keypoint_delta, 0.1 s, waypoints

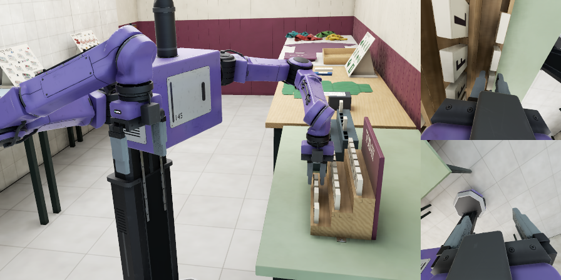R -149 318 786, 0 100 0, -58 0 -81, 94. L 305 585 1208, 0 100 0, -98 0 22, 26. Base. Camera 648, -1 34 94, 100 4 0

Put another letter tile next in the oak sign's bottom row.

R500500500 L501495501500500500500500500 B500500500
